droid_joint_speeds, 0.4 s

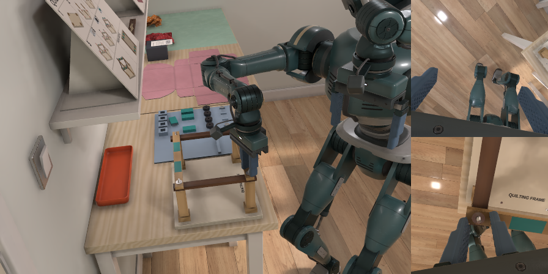R joints 90 25 -79 93 90 -101 80, 470 -77 163, 0 0 -100, -22 -98 0, 28. L joints 145 33 -121 79 -48 102 -141, 450 214 398, 0 0 -100, 0 -100 0, 110. Torso joints 339. Base. Camera 1086 547 840, -51 -66 -55, -76 65 -8

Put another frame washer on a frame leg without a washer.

[0.16, 0.53, -0.06, 0.57, 0.23, 0.02, 0.22, 0.74, 0.00, 0.00, 0.00, 0.00, 0.00, 0.00, 0.00, 0.00, 0.001, 0.000, 0.000, 0.000]
